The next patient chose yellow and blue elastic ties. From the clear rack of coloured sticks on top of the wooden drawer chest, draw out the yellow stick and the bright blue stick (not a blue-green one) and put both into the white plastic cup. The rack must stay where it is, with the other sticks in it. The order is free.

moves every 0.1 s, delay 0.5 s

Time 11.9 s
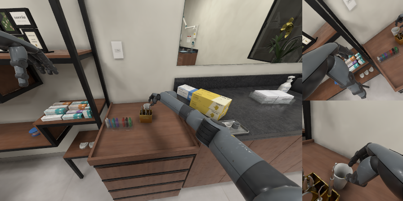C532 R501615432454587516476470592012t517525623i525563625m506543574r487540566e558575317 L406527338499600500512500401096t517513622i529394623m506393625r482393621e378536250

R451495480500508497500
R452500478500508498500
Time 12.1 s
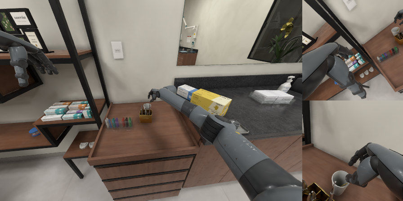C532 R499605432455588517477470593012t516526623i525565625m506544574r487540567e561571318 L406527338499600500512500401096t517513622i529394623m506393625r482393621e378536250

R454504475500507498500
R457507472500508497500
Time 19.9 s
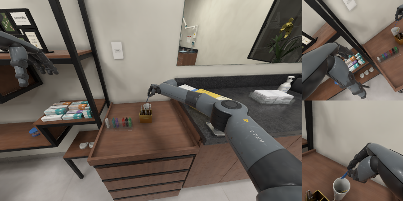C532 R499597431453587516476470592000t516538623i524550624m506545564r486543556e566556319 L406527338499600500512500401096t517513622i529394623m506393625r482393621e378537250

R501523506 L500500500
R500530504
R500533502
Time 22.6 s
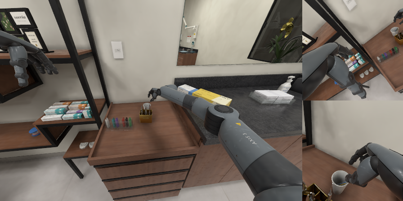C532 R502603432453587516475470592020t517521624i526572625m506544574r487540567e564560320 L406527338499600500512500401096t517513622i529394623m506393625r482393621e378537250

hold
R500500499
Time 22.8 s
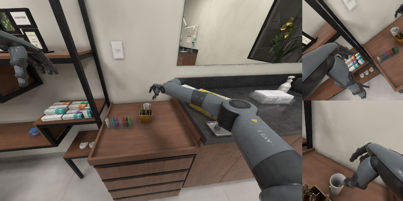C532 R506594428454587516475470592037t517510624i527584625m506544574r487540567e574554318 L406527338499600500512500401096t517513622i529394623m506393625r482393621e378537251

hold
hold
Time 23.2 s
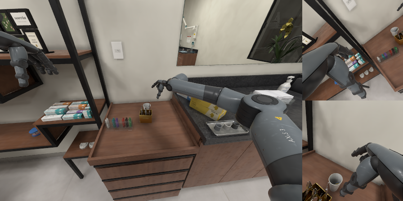C532 R511586423454587516476470592068t517489623i529604624m506544574r487540567e583548314 L406527338499600500512500401096t517513622i529394623m506393625r482393621e378537250

hold
hold
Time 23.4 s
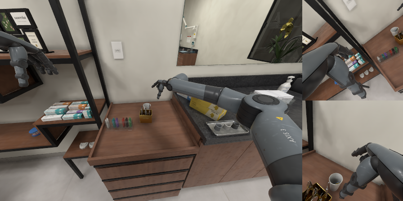C532 R511586423453587516475470592070t516488622i529604624m506544574r487540567e583548314 L406527338499600500512500401096t517513622i529394623m506393625r482393621e378537250

hold
hold
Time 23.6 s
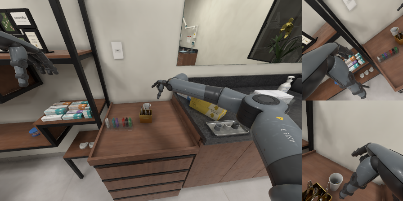C532 R511586423453587516475470592070t516487622i529604624m506544574r487540567e583548314 L406527338499600500512500401096t517513622i529394623m506393625r482393621e378537250

hold
hold
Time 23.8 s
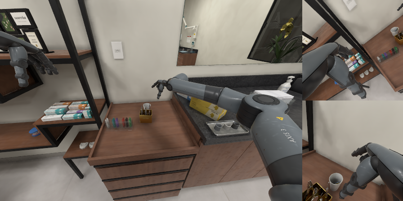C532 R511586423453587516475470592070t516487622i529604624m506544574r487540567e583548314 L406527338499600500512500401096t517513622i529394623m506393625r482393621e378537250

hold
hold
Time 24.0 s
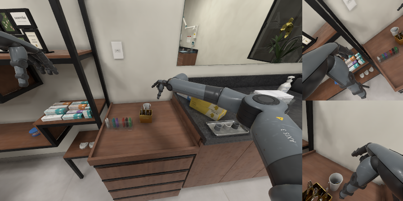C532 R511586423453587516475470592070t516487622i529604624m506544574r487540567e583548314 L406527338499600500512500401096t517513622i529394623m506393625r482393621e378537250

done
